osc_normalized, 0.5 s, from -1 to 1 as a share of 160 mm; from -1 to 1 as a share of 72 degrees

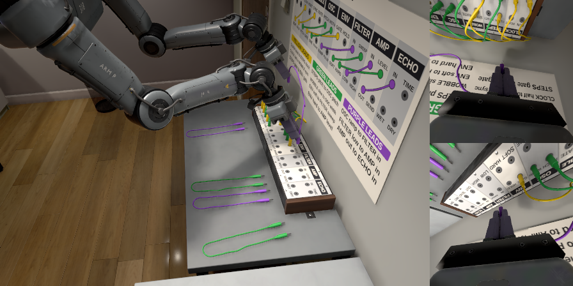R 613 -99 145, 47 -25 -85, 45 89 -2, 6. L 649 167 210, 55 -2 -83, 3 100 -1, 6. Base. Camera 334 -827 729, 3 78 -63, 99 -9 -5

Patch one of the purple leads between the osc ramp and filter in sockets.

[-0.008, 0.005, -0.233, 0.012, 0.016, -0.016, 1.00, 0.001, 0.005, -0.005, -0.008, 0.049, 0.045, 1.00, 0.000, 0.000, 0.000]
